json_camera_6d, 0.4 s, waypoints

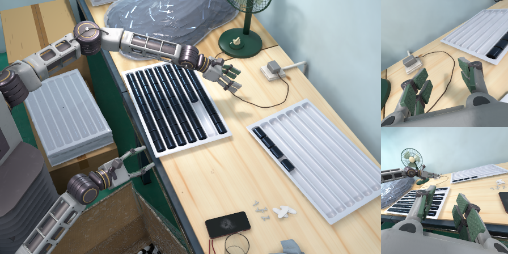R -160 107 1490, 72 -35 60, 47 88 -4, 50. L 187 -194 1864, 84 36 40, -3 78 -63, 70. Camera 1432, 1 -64 -77
{"right": {"position": [-0.160, 0.107, 1.490], "rotation": [0.517, -0.308, -0.799, 0.466, 0.884, -0.040], "gripper": 0.050}, "left": {"position": [0.187, -0.194, 1.864], "rotation": [0.539, -0.517, -0.665, -0.032, 0.776, -0.630], "gripper": 0.070}}

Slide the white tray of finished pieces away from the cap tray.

{"right": {"position": [-0.160, 0.107, 1.489], "rotation": [0.516, -0.308, -0.799, 0.466, 0.884, -0.040], "gripper": 0.050}, "left": {"position": [0.145, -0.236, 1.815], "rotation": [0.541, -0.517, -0.664, -0.034, 0.775, -0.631], "gripper": 0.070}}
